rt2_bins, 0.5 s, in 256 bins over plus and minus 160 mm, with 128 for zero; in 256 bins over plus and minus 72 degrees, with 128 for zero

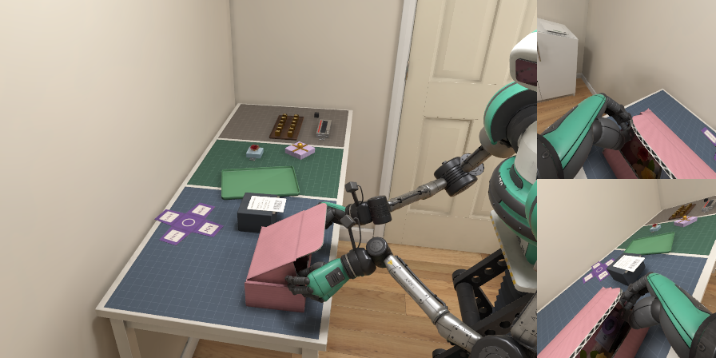R 545 -103 104, 75 40 -53, 44 -90 -5, 1, tips 14 37 124, 24 55 126, 6 51 125, -10 43 56, -22 42 51. L 543 107 104, 76 -37 -54, -41 -91 4, 1, tips 14 -38 124, 23 -55 126, 6 -53 125, -10 -43 56, -22 -41 51. Base. Camera 419 933 888, 18 -84 -51, -98 -21 -2

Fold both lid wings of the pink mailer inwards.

0 128 128 127 128 128 128 254 131 112 134 129 135 130 128 133 130 128 128 128 128 128 128 128 129 127 128 128 128 253 128 143 134 130 119 131 128 123 130 128 128 128 128 128 128 128 128 128
